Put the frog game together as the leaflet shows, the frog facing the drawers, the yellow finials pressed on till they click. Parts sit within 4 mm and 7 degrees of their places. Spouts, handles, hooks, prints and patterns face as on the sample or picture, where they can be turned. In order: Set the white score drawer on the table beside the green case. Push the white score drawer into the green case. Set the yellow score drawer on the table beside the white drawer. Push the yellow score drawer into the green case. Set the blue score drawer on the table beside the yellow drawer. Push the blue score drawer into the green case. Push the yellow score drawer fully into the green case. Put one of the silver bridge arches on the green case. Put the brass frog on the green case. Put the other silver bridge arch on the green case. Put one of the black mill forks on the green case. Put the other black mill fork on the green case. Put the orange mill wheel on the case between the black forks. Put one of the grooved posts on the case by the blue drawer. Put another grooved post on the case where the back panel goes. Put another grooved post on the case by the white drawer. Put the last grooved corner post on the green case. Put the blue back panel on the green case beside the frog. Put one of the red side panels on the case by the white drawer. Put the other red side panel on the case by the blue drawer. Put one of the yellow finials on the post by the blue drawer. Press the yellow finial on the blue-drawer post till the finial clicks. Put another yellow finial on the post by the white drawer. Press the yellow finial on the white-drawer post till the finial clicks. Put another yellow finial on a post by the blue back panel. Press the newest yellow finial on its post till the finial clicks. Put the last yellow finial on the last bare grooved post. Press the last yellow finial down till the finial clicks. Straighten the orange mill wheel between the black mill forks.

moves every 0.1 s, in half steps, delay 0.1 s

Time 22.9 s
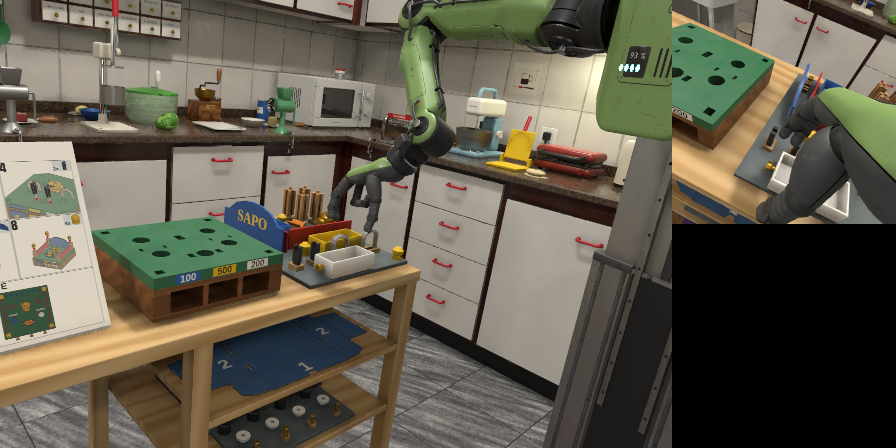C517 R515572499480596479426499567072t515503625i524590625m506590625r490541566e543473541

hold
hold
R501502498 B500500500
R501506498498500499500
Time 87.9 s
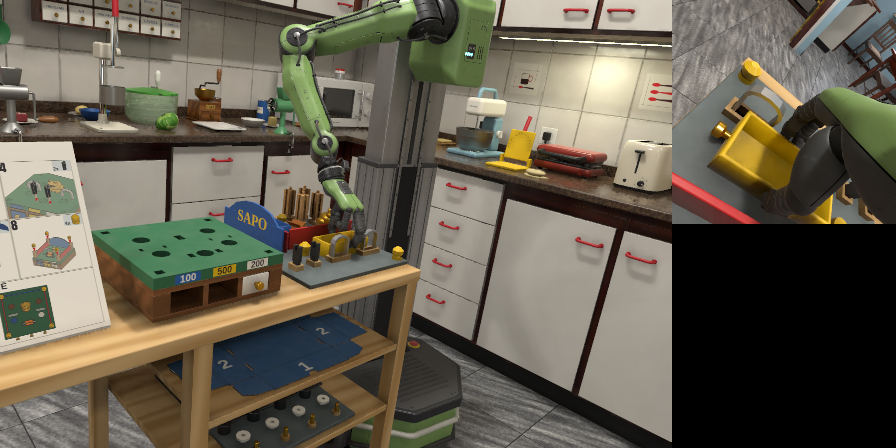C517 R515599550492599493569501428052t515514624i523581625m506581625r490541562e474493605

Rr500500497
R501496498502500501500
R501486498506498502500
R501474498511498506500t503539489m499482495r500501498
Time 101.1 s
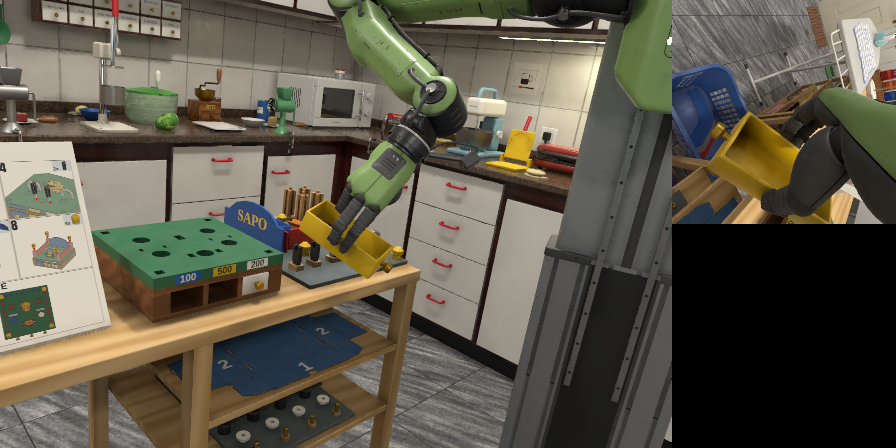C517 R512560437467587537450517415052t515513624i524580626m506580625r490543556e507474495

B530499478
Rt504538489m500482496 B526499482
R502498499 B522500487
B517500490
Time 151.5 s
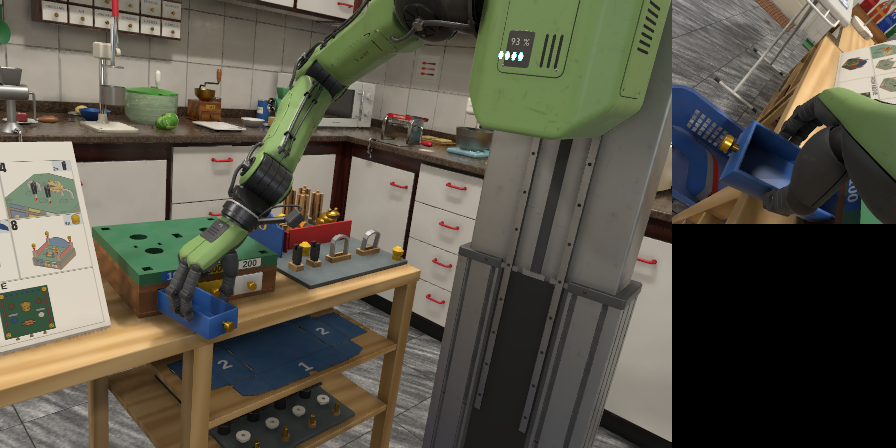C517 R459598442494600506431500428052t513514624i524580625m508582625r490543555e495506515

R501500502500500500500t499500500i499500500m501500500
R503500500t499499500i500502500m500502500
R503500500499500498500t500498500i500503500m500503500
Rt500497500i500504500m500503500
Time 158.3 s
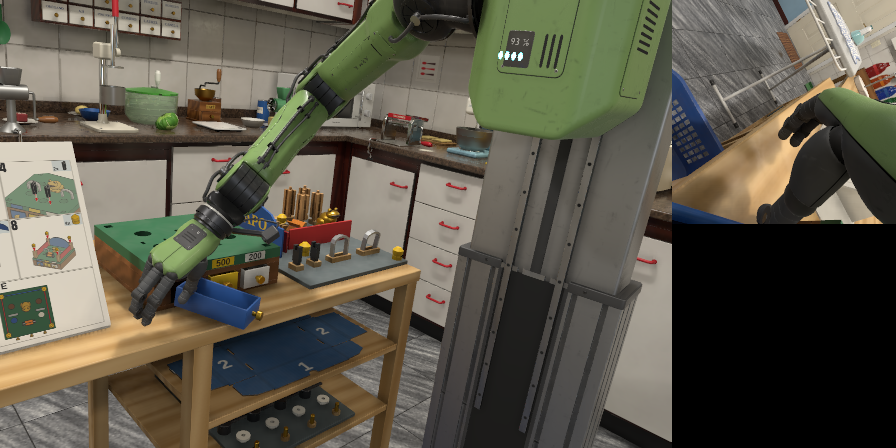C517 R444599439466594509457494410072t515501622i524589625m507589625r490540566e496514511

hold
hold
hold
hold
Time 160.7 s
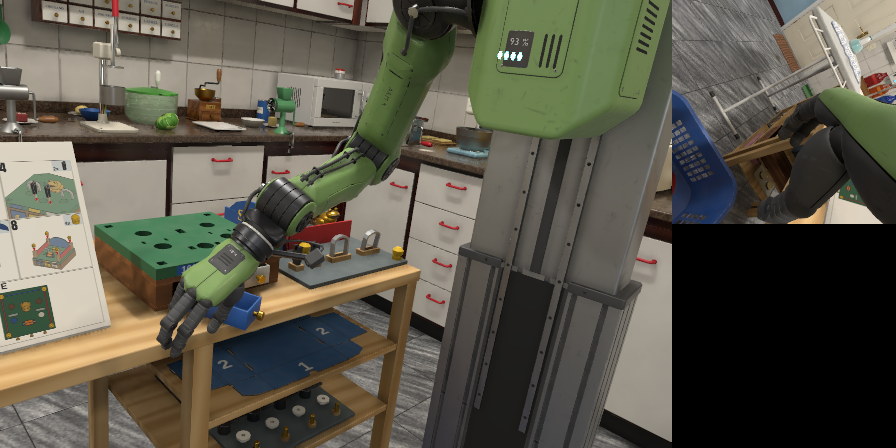C517 R462598417464593510455493411068t515505624i524589625m507589625r490540566e521540498

R526516528512480506500
R528516529512478506500
R527516527510480507500
R522512524509482506500
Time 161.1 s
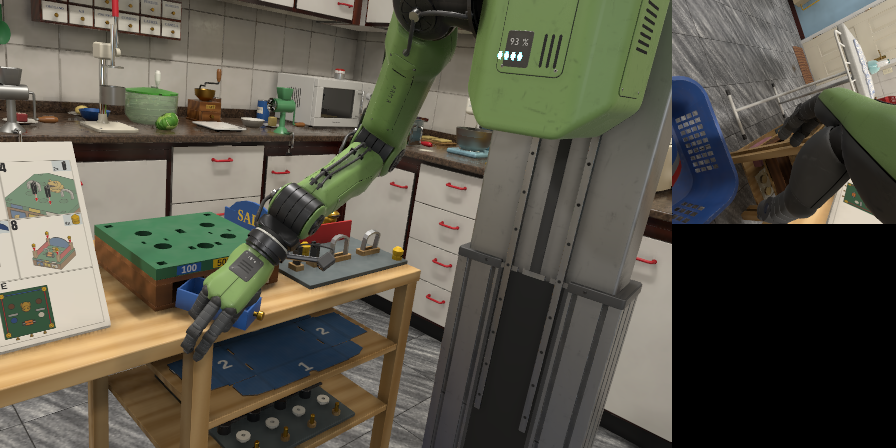C517 R467601424458590512469499405068t515505624i524589625m507589625r490540566e524536503

R515508521508486504500
R499504523506494501500
R482500526503502498500
R468498531503506498500
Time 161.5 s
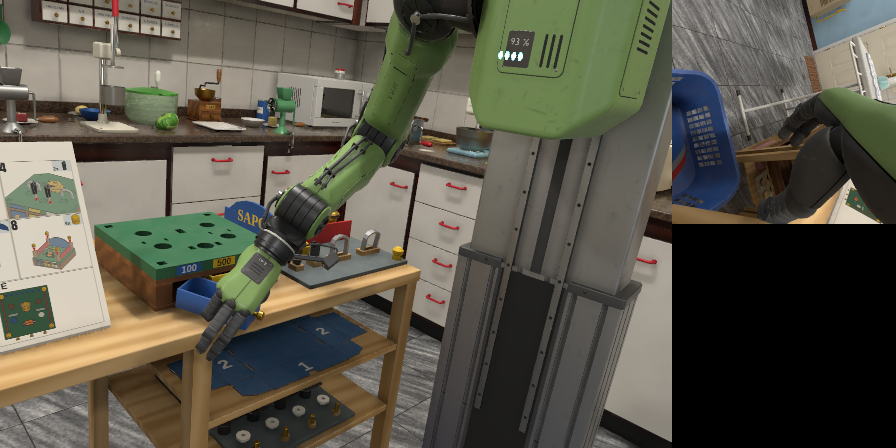C517 R468603429455588514477503403068t515505624i524589625m507589625r490540566e524533507

R460498537503508498500
R457498539505510496500
R455498540505512496500
R455498537505512496500
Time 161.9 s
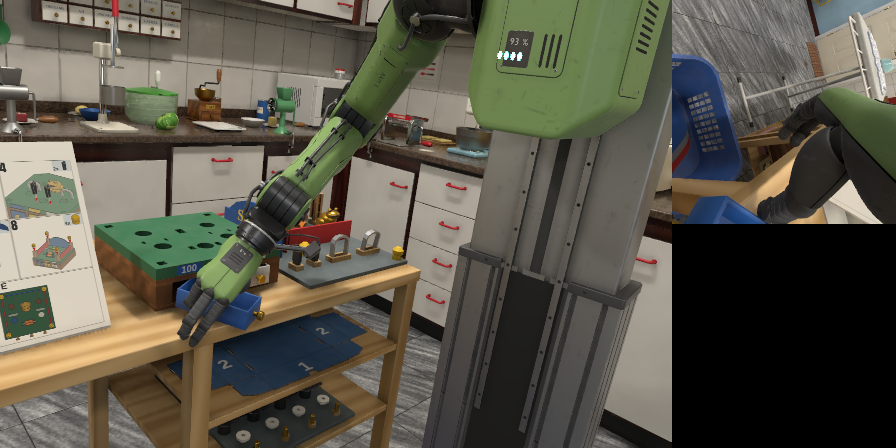C517 R460602437458589519471506405068t515505624i524589625m507589625r490540566e513525511

R457500536506514498500
R462500533504514499500
R465502533504512499500
R470504534504508499500t494492500
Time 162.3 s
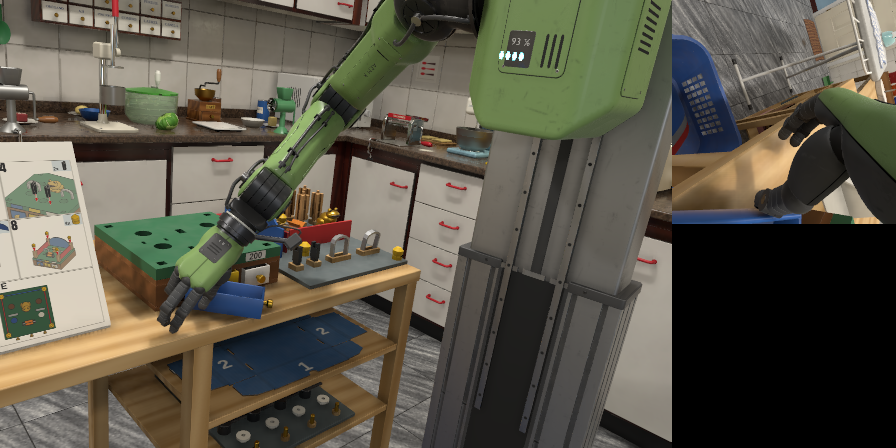C517 R452601443462589525461509408060t522513625i524589625m507589625r490540566e503518512

R475508533502506499500t490487499
R483510527502502499500t487483499
R490510524t484480498
Rt483477497
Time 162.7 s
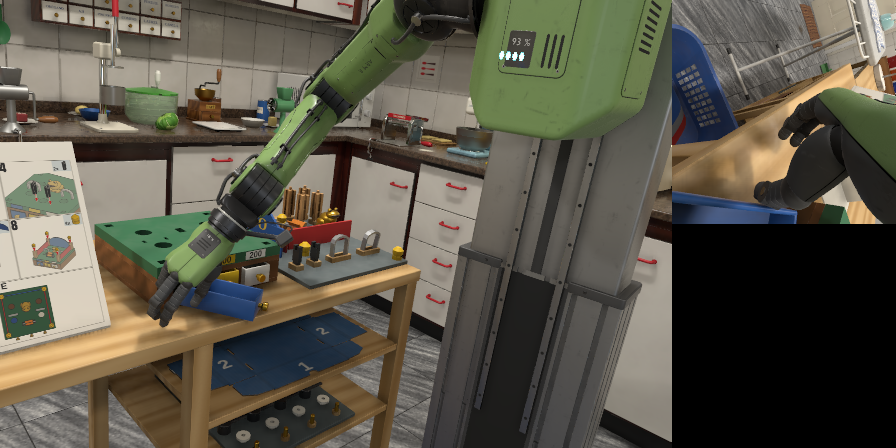C517 R448601445464589528456510411056t523518625i524589625m507589625r490540566e500516512

Rt483476496
Rt484475496
Rt487477495
Rt489477495
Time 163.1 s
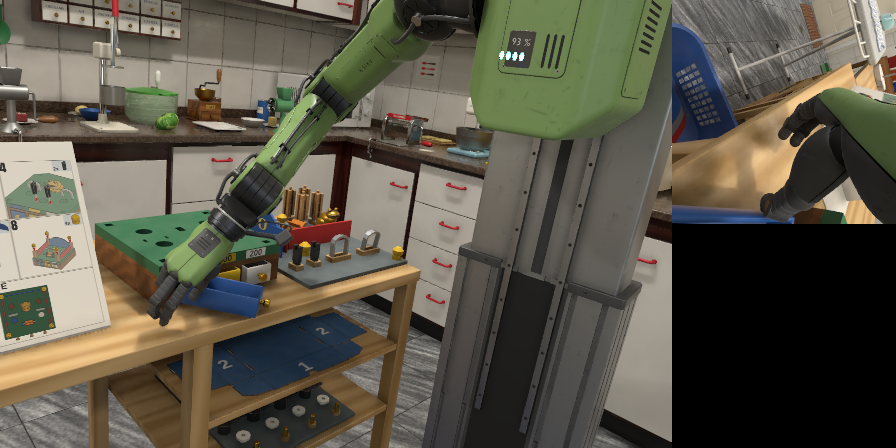C517 R448601446464589528457511411063t513511625i524589625m507589625r490540566e499515512

Rt491476494
Rt493477494
Rt495480495
Rt497484496
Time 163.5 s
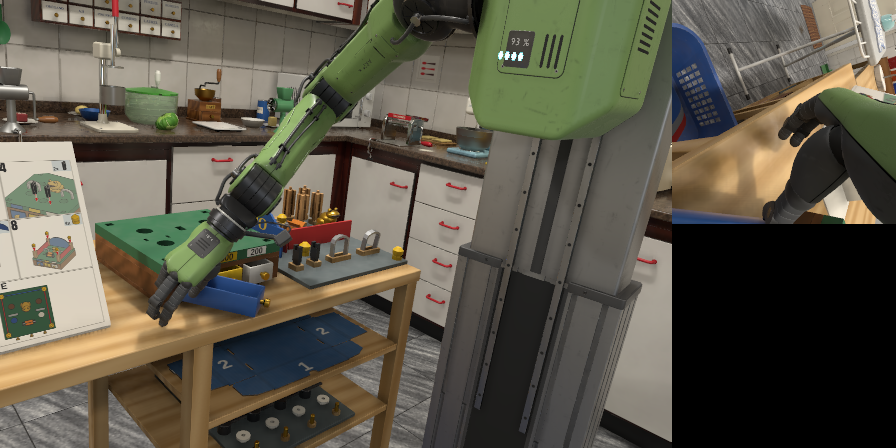C517 R448601446463589528457510410068t510505624i524589625m507589625r490540566e499515512

Rt498488497
Rt499490497
Rt500491497
hold
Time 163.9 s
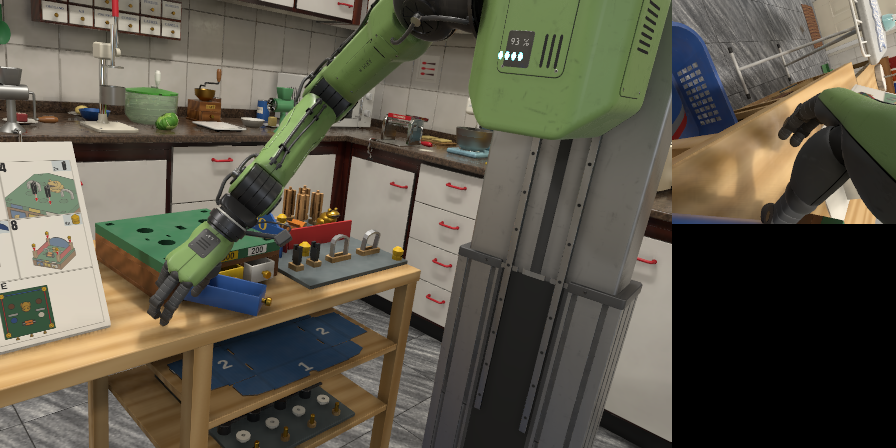C517 R448601447464589528457511410070t511504623i524589625m507589625r490540566e499515512

Rt500490498
Rt500491499
Rt500491499
Rt500492499
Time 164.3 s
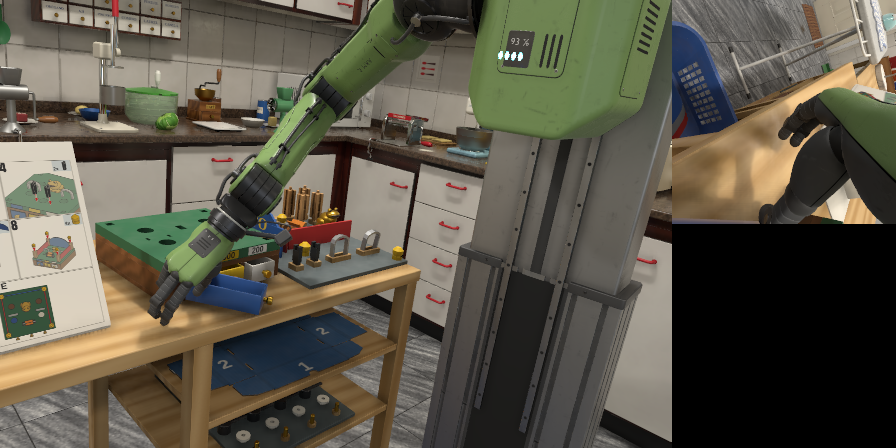C517 R448601447464589528457511410072t513502622i524589625m507589625r490540566e499515512

Rt500493499
Rt500493499
hold
Rt500494499
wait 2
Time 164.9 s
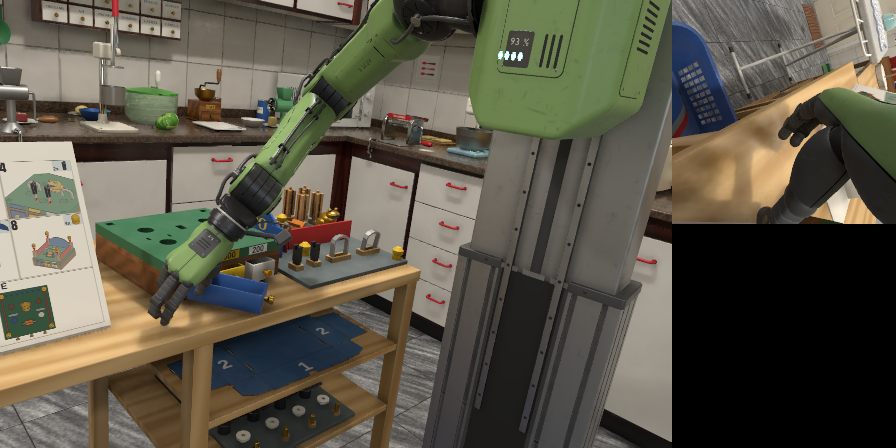C517 R448601448464589528457511410075t514499622i524589625m507589625r490540566e499514512

Rt501495499
hold
hold
hold
R500496490498500501500t500494499i500502500m500501500
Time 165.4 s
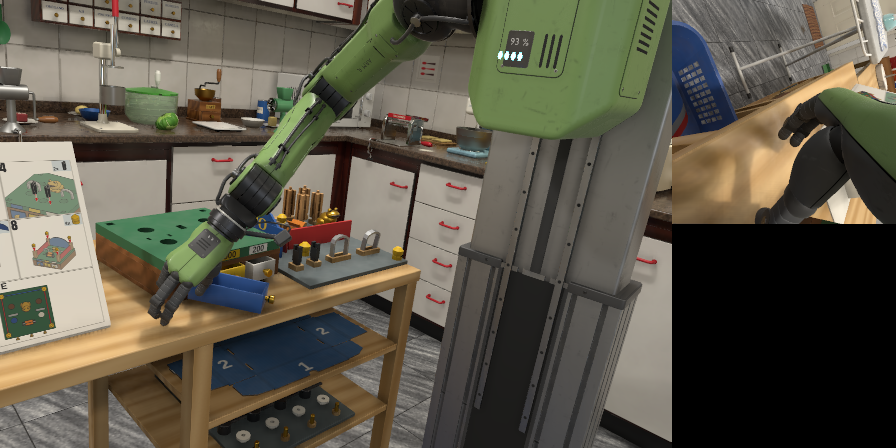C517 R448602448464589528457511410076t515498621i524589625m507589625r490540566e499514512

R500488483
R499474486t500500501
R500462493502502499500t500508503
R499458496503502498500t500510503
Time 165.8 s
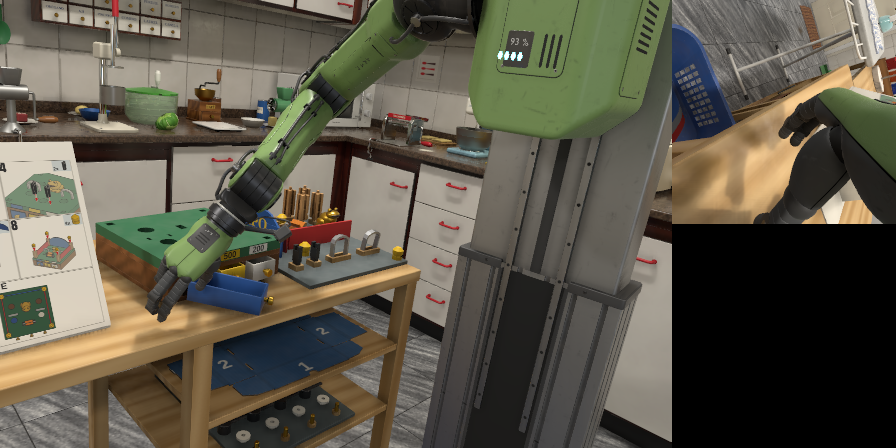C517 R447598446463589528457510410081t515494622i524590625m507590625r490540566e497513512

R500458497505500496500
R503460500506502498500
R504464502509502499500
R513470508513498498500
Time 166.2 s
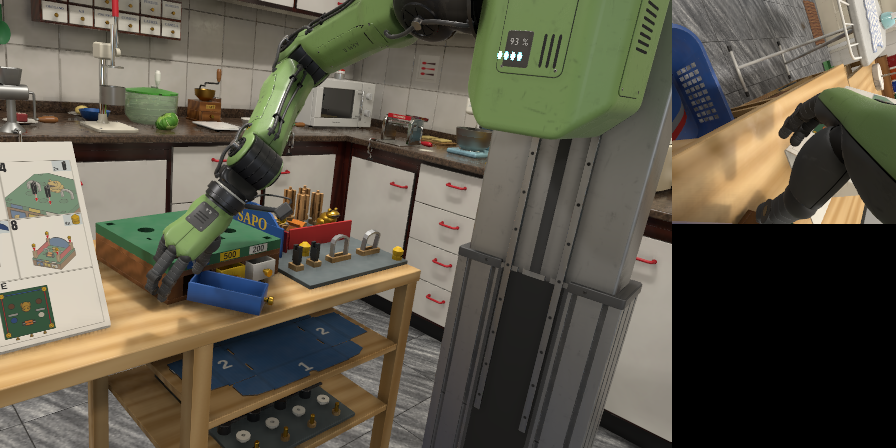C517 R448589446465588532456515412072t515503624i524590625m507590625r490540566e485500511

R523476515518496497500
R530482518519494499500
R533486518519492499500
R534486520520490497500
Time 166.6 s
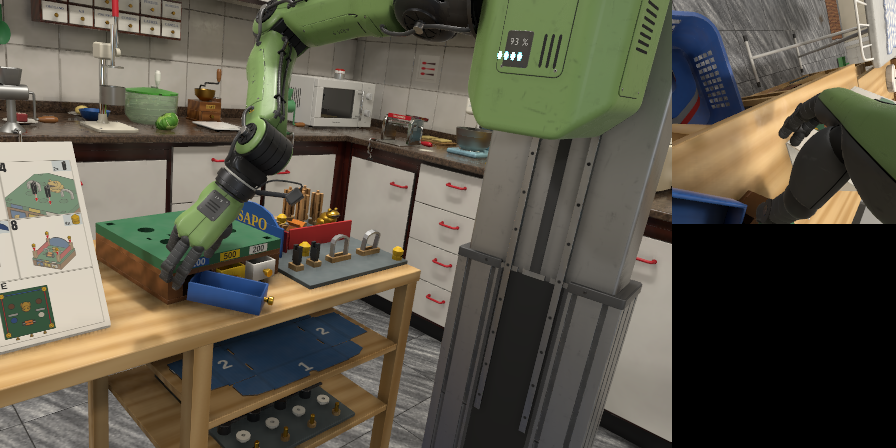C517 R452584449465584541459526412072t515503624i524590625m507590625r490540566e475488506

R534488520519490496500
R532490514518492497500
R528490512513492498500
R518494507
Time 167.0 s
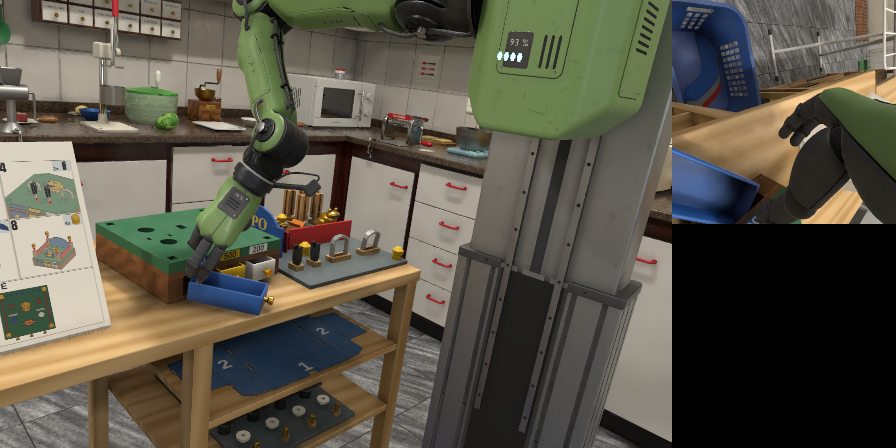C517 R459581452463579550466538414072t515503624i524590625m507590625r490540566e466481499

R506498505
R501500502502500499500
hold
hold
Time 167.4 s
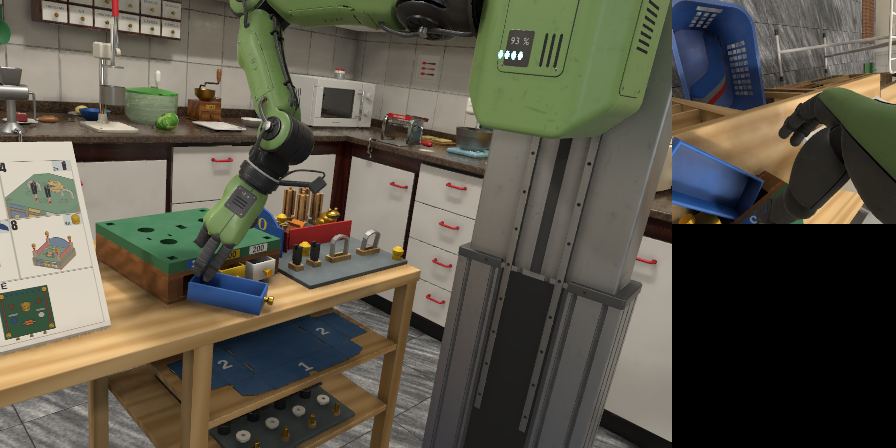C517 R461581453463578551468540414072t515503624i524590625m507590625r490540566e465479497

R493488488499502506500t500501500i500499500
R489476481499502508500
R494480485499500506500
R501492494498498501500
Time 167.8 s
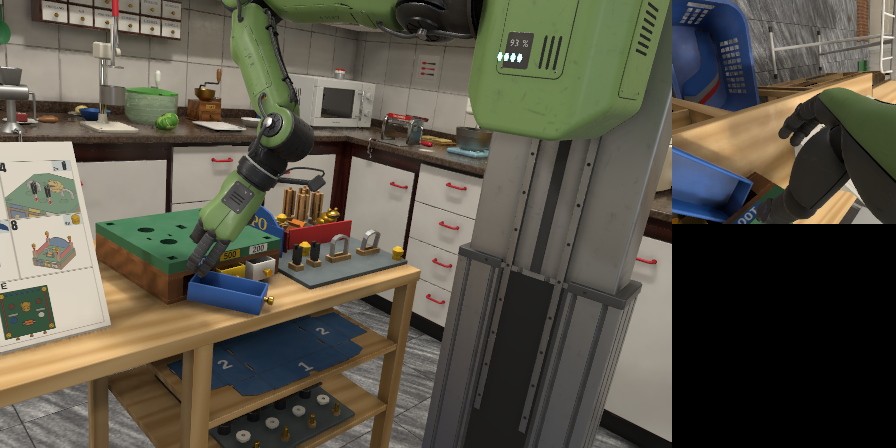C517 R459578451460577551466539414071t515504624i524590625m507590625r490540566e462478494

R500508497495492496500
R496522495492488493500
R489528488491486491500
R484526482491486491500
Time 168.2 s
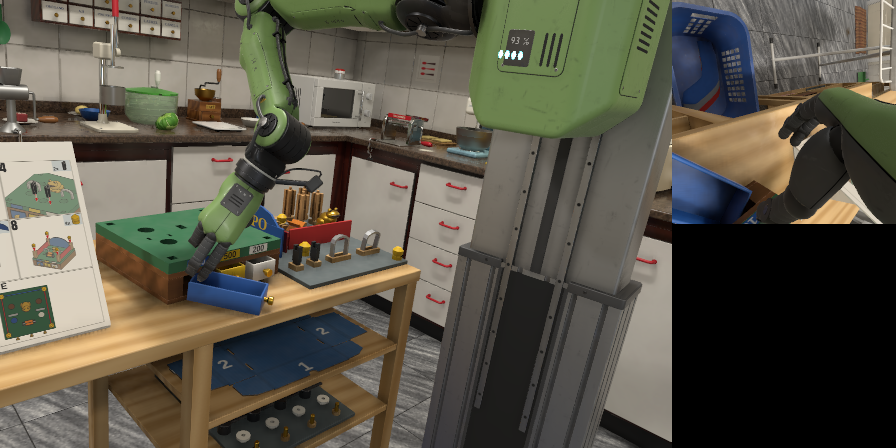C517 R459580450460580545472536411071t515504624i524590625m507590625r490540566e467481500

R484520482492488493500
R488516487491490494500
R494508495
hold
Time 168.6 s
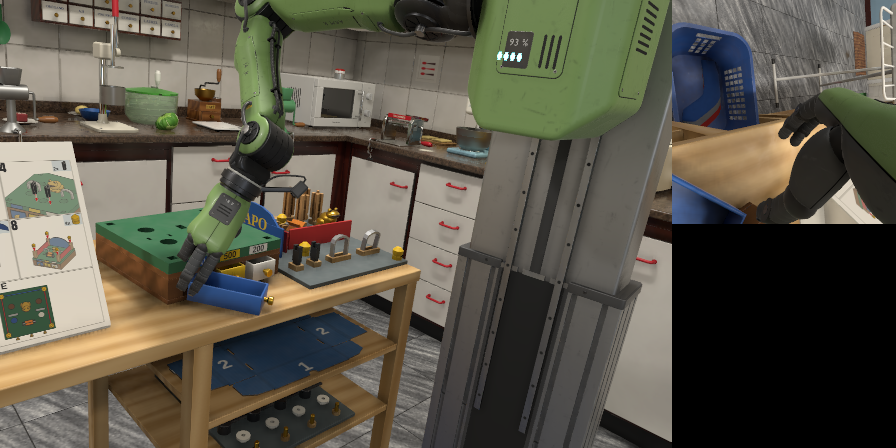C517 R456585446461584537481532407071t515504624i524590625m507590625r490540566e467482500

hold
R499500498
B499500499
B494500491
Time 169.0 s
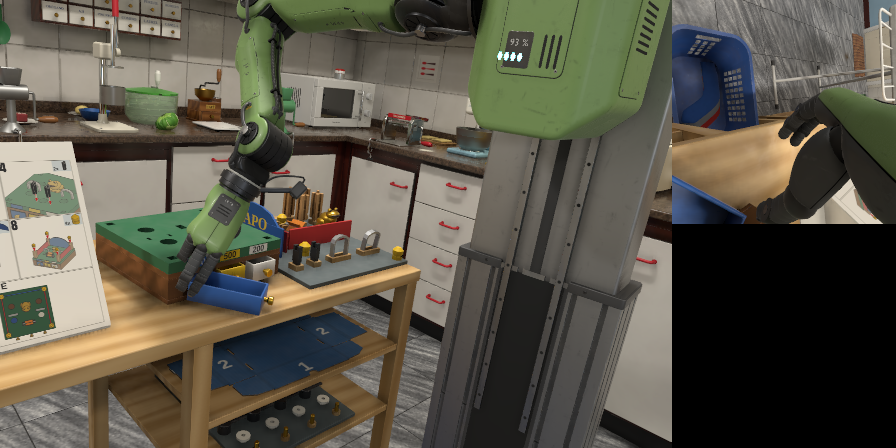C517 R455585446461584537481532407071t515504624i524590625m507590625r490540566e468482501

B487500479
B484500473
B489500480
B490500495
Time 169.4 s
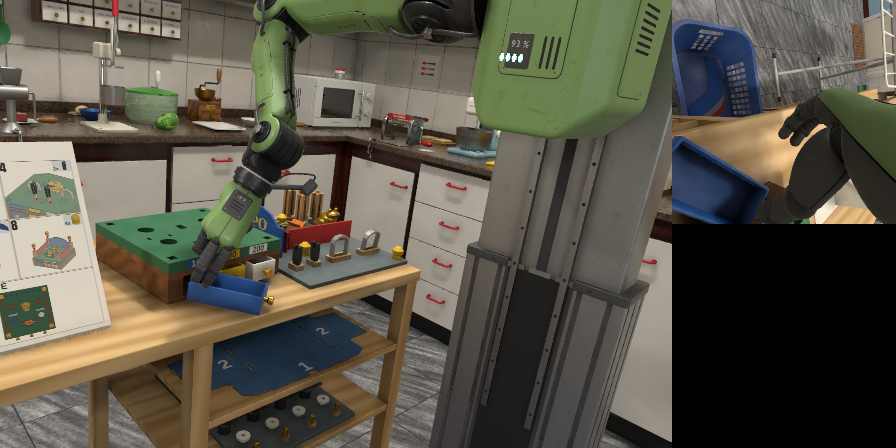C517 R460585457463584539476532408071t515504624i524590625m507590625r490540566e474482509

B481500508
B468500516
B459499518
B460499517
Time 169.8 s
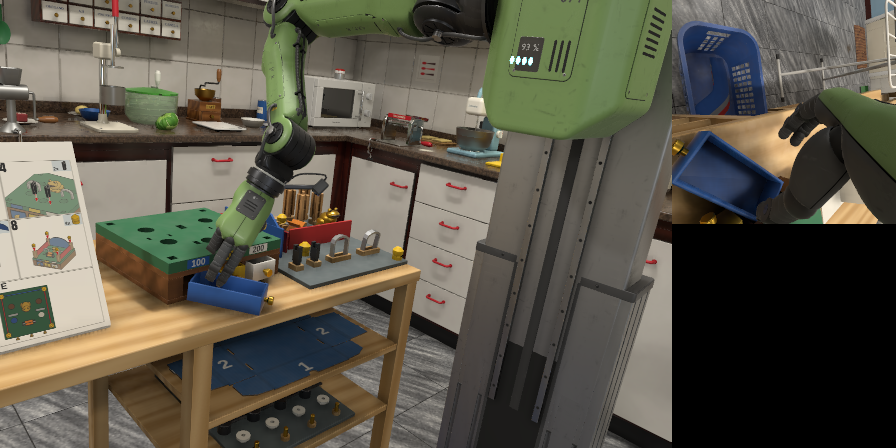C517 R466585460462584539478532408071t515504624i524590625m507590625r490540566e480482514

B471500511
B487500504
hold
hold
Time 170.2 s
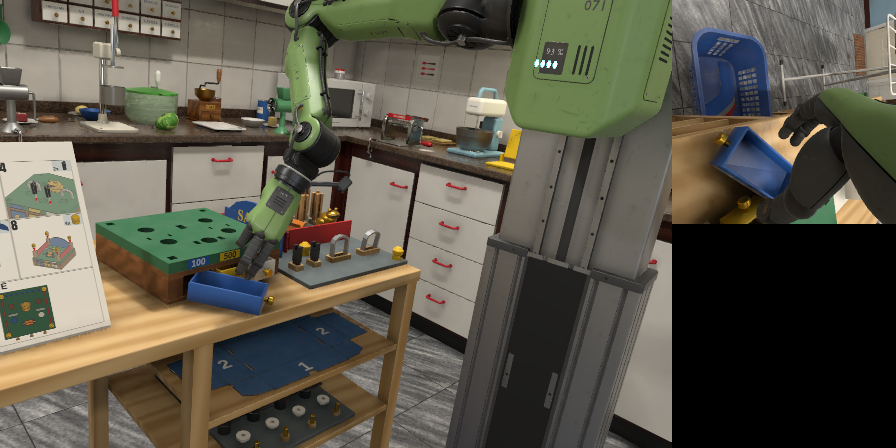C517 R473585466461584537481531407071t515504624i524590625m507590625r490540566e486482520

hold
hold
hold
hold
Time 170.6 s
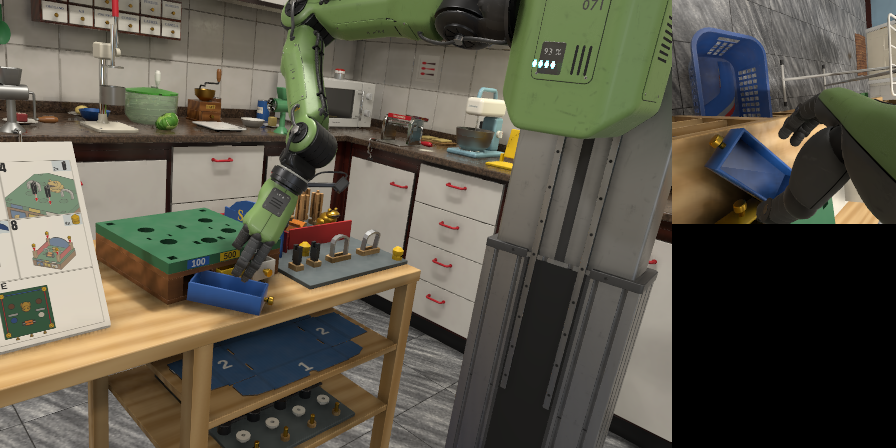C517 R473585465461584537481532407071t515504624i524590625m507590625r490540566e485482520

hold
hold
hold
R501502502501500494500
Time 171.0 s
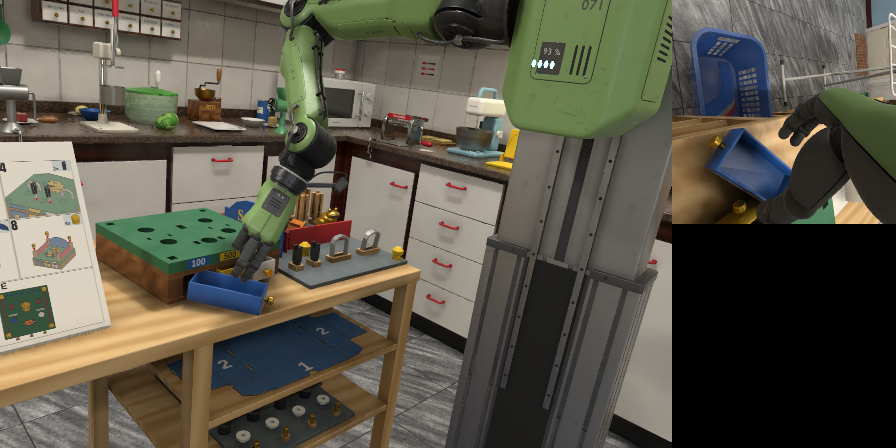C517 R473585465461584537481532407071t515504624i524590625m507590625r490540566e485482520

R500508500501498492500
R494510502
R490512507497498500500
R493516510493496500500
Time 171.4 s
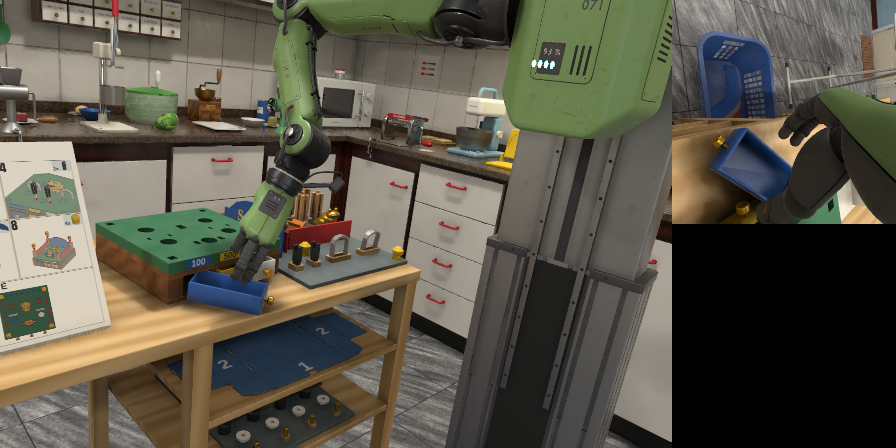C517 R472587465463585537483533407071t515504624i524590625m507590625r490540566e482479516

R497520510490494500500
R499524506487494499500
R498524501487496499500
R500514500
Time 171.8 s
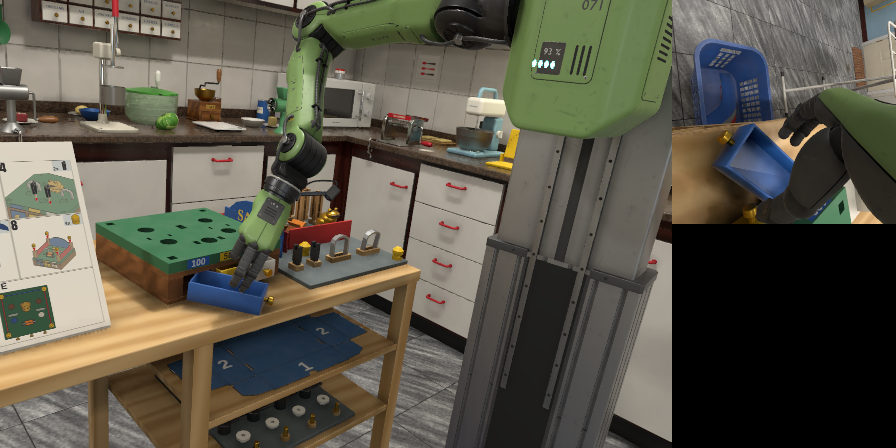C517 R471591467463588529487526404071t515504624i524590625m507590625r490540566e491487525

R500504500
hold
hold
R500510500493496498500
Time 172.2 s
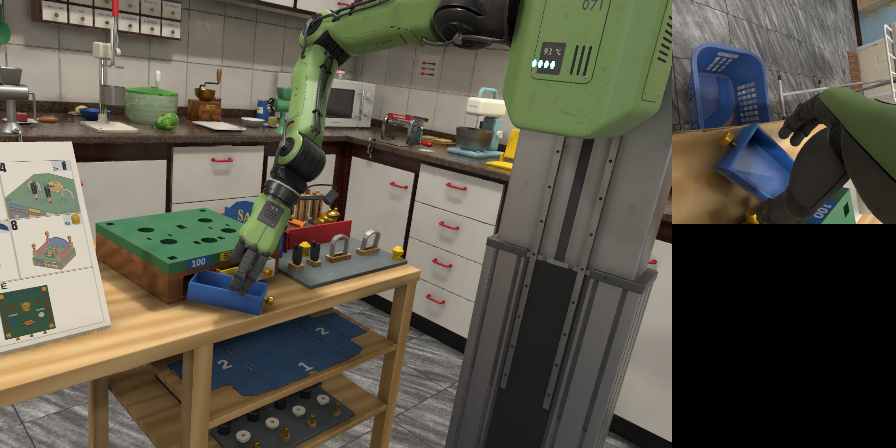C517 R471593467462589527487524404071t515504624i524590625m507590625r490540566e495490527

R500518500489494495500
R500522503485494496500
R500524503486494498500
R500524503487496502500
